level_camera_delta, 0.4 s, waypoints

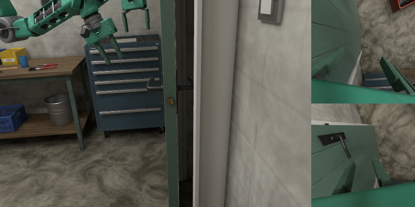R -160 200 900, 39 92 -5, -92 39 10, 44. L -96 125 1234, 6 99 -13, -93 10 34, 104. Camera 1305, -2 39 92, 100 5 0

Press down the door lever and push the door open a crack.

R495500501500500501500 L500500500500500500500
